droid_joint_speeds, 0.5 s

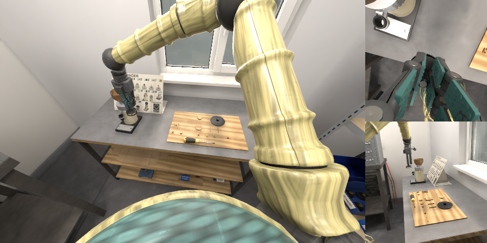R joints 128 8 54 91 -49 -65 84, 734 117 261, 1 1 -100, -39 -92 -1, 13. Torso joints 614. Camera 129 -21 665, 69 -18 -70, -26 -97 0

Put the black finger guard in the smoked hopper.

[-0.02, -0.12, 0.09, -0.49, 0.12, -0.34, -0.21, 0.92, -0.003]
